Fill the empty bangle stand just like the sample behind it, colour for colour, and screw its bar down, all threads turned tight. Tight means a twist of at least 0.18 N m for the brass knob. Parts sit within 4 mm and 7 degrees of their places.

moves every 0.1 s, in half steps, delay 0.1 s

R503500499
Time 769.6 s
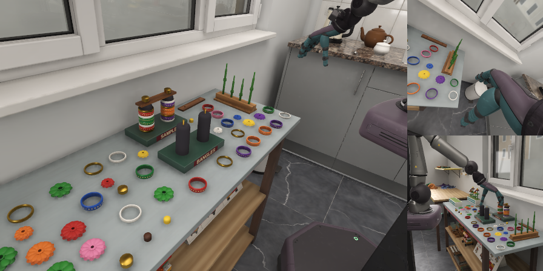C532 R606564508500600500445500584096t515488623i521606624m504606625r487607622l472604602e662460426

B499502500
B498509500
R501498498 B496519500
B494528500
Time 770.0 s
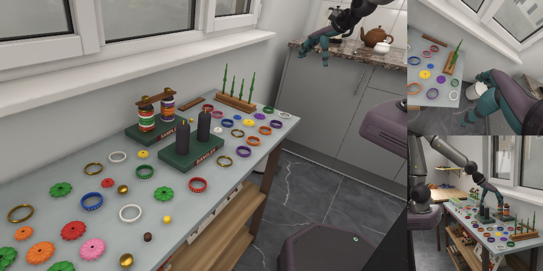C532 R605564506500600500445500584096t515488623i521606624m504606625r487607622l472604602e661460425

B491537500
B489544500
B488551500
B487556500
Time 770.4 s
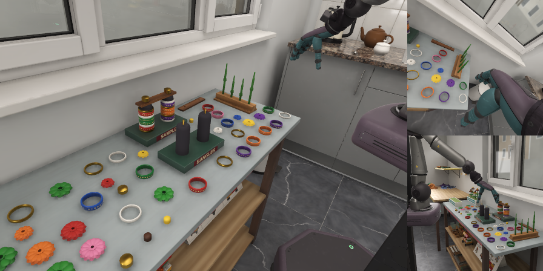C532 R593564494500600500445500584096t515488623i521606624m504606625r487607622l472604602e650460414

B486561500
B485565500
B484567500
B484568500
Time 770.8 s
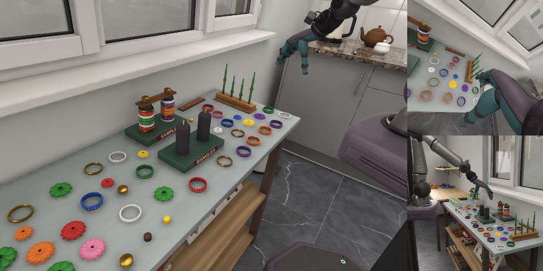C532 R574564474500600500445500584096t515488623i521606624m504606625r487607622l472604602e632460394

B484568500
B484566500
B485563501
B486559501
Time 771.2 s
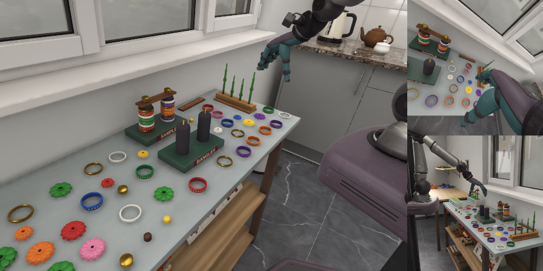C532 R553564452500600500445500584096t515488623i521606624m504606625r487607622l472604602e611460373

B488553500
B489547500
B491540500
B492532500
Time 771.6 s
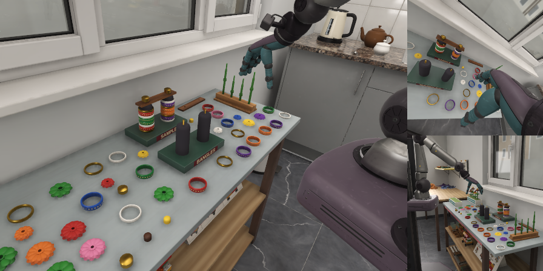C532 R538564435500600500445500583096t515488623i521606624m504606625r487607622l472604602e595460355

B494523500
B496514500
hold
hold
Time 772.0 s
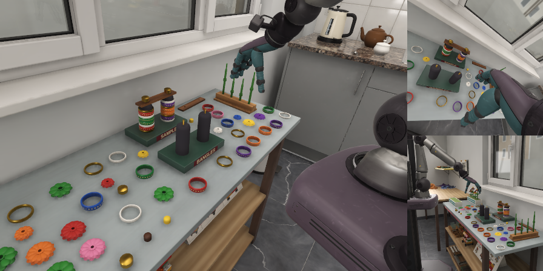C532 R531563428500600500445500584096t515488623i521606624m504606625r487607622l472604602e587460347

R505500504 B500500500
R509500509500504500500
R516500520500508500500t500501500r500498500l500499501
R535502547500518500500t500506502i500497501m500498500
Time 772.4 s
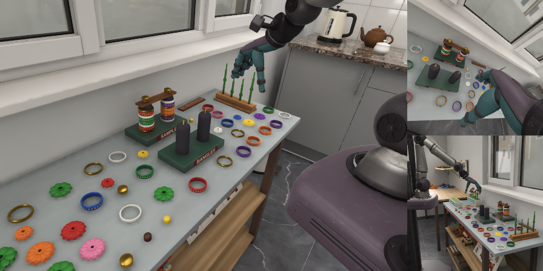C532 R532564429500600500446500584096t515488623i521606624m504606625r487607622l472604602e587460347

R552504572500526500500t500503501m500496500r500496500l500498501
R564506591500532500500t500509502i500497501m500498500r500498500
R572506600500536500500t500502500i500497500m500496500r500497500l500498501
R577506604502538501500t500506501i500497501m500499500r500498500l500498501
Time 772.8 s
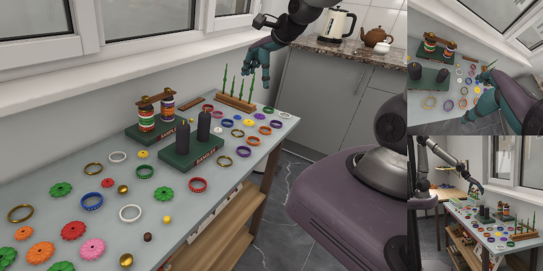C532 R541564442500600500459500591093t515495625i521603625m504603625r488603622l472602603e585460352

R577506604502538501500t500499499i500497500m500496500r500496500l500499500
R577506606502538501500t500505501i500497501m500498500l500498501
R577506606501538498500t500512501i500493501m500496500r500496500l500497502
R577506606501538498500t500502500i500501500m500499500
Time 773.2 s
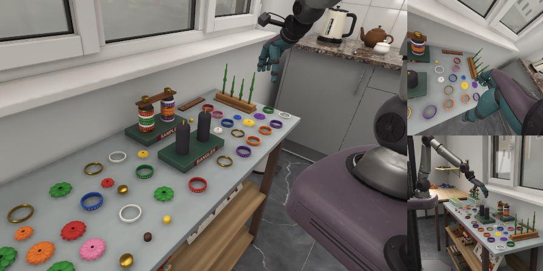C532 R554566460499600500481500598086t515498625i521598626m504600625r488599622l472600604e583462363

R577506604501538498500t500509500i500496500m500497500r500496500l500496502
R577506604502538501500t500495499i500500499m500496500l500498501
R577506604502538501500t500498499m500495500r500497500l500497501
R577506604502538501500i500499499m500496500r500498500
